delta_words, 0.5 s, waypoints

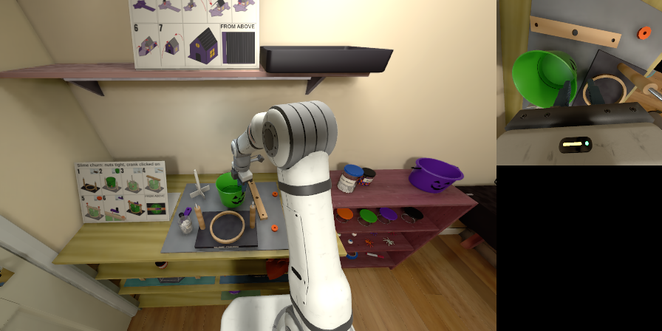R -31 553 555, -3 100 8, 47 8 -88, 32. Base. Camera 728, 0 61 79, 100 0 0

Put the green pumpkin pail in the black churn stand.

R left 14 away 5 ccw 4 tipleft 1
